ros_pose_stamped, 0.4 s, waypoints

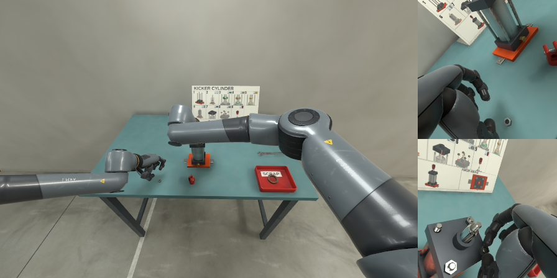R 632 22 164, 0 0 -100, 59 -81 0, 4, tips 16 30 107, 25 57 109, 6 45 64, -13 42 57. L 540 242 65, 0 0 -100, -93 36 0, 16, tips 17 -24 108, 26 -69 109, 6 -44 75, -13 -40 67. Base. Head 0 42. Camera 134 0 640, 74 0 -67, 0 -100 0
right_pose: {position: {x: 0.6324, y: 0.0218, z: 0.1644}, orientation: {x: 0.951, y: 0.310, z: 0.000, w: 0.001}}
right_gripper: {position: 0.0039}
right_thumb: {thumb_x: 0.0164, thumb_y: 0.0305, thumb_z: 0.1071}
right_index: {index_x: 0.0249, index_y: 0.0571, index_z: 0.1088}
right_middle: {middle_x: 0.0056, middle_y: 0.0447, middle_z: 0.0638}
right_ring: {ring_x: -0.0135, ring_y: 0.0422, ring_z: 0.0570}
left_pose: {position: {x: 0.5398, y: 0.2418, z: 0.0651}, orientation: {x: 0.565, y: -0.825, z: -0.001, w: 0.001}}
left_gripper: {position: 0.0159}
left_thumb: {thumb_x: 0.0174, thumb_y: -0.0237, thumb_z: 0.1075}
left_index: {index_x: 0.0260, index_y: -0.0687, index_z: 0.1088}
left_middle: {middle_x: 0.0056, middle_y: -0.0435, middle_z: 0.0752}
left_ring: {ring_x: -0.0131, ring_y: -0.0400, ring_z: 0.0666}
base: {forward: 0.0000, left: 0.0000, turn_left: 0.000}
head: {pan: 0.001, tilt: 0.733}

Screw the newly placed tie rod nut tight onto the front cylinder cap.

right_pose: {position: {x: 0.6325, y: 0.0231, z: 0.1643}, orientation: {x: 0.950, y: 0.311, z: 0.002, w: -0.004}}
right_gripper: {position: 0.0122}
right_thumb: {thumb_x: 0.0175, thumb_y: 0.0260, thumb_z: 0.1072}
right_index: {index_x: 0.0259, index_y: 0.0656, index_z: 0.1088}
right_middle: {middle_x: 0.0056, middle_y: 0.0435, middle_z: 0.0711}
right_ring: {ring_x: -0.0135, ring_y: 0.0400, ring_z: 0.0633}
left_pose: {position: {x: 0.5399, y: 0.2419, z: 0.0652}, orientation: {x: 0.565, y: -0.825, z: -0.001, w: 0.001}}
left_thumb: {thumb_x: 0.0179, thumb_y: -0.0235, thumb_z: 0.1075}
left_index: {index_x: 0.0258, index_y: -0.0687, index_z: 0.1085}
left_middle: {middle_x: 0.0056, middle_y: -0.0436, middle_z: 0.0740}
left_ring: {ring_x: -0.0131, ring_y: -0.0400, ring_z: 0.0667}
base: {forward: -0.0001, left: 0.0000, turn_left: 0.000}
head: {pan: 0.002, tilt: 0.733}
